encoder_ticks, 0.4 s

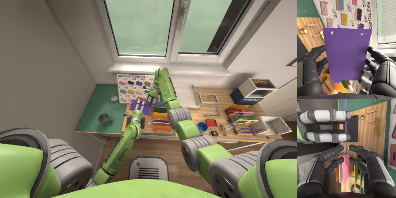R joints -14 29 29 43 134 163 134, 515 16 234, -40 31 -86, 91 -1 -42, 12, tips 18 -14 146, 18 14 146, -18 14 147, -18 -14 147. L joints -28 -39 32 102 128 47 15, 498 95 208, 90 -1 -44, 41 -31 86, 102, tips 18 60 147, 18 -59 147, -18 -59 147, -18 59 146. Torso joints 829. Base. Head 2 55. Camera 106 4 885, 58 2 -82, 4 -100 0
1887,2380,2376,2536,3568,3902,3577,12,18,-14,146,18,14,146,-18,14,147,-18,-14,147,1731,1603,2408,3204,3505,2578,2222,102,18,60,147,18,-59,147,-18,-59,147,-18,59,146,829,0,0,2048,2075,2670

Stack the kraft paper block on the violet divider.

1901,2342,2478,2485,3530,3893,3551,12,18,-14,147,18,14,146,-18,15,146,-18,-14,147,1775,1618,2388,3217,3566,2568,2161,87,18,57,147,18,-52,147,-18,-52,148,-18,50,147,832,0,0,2048,2076,2670
